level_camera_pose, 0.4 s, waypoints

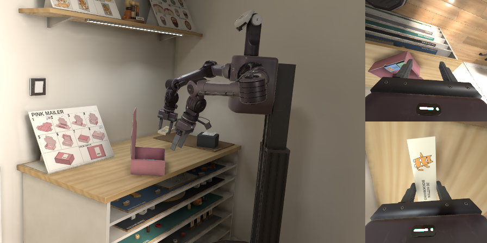R -79 452 2173, -15 99 8, 94 17 -29, 51. L 1 389 1552, -34 94 7, -38 -6 -92, 70. Base. Camera 569, 1 18 98, 100 -7 0
R480613793485599508594517471051 L500597638466594507462494408070 B500500500

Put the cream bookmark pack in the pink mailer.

R475610758486599504597515480048
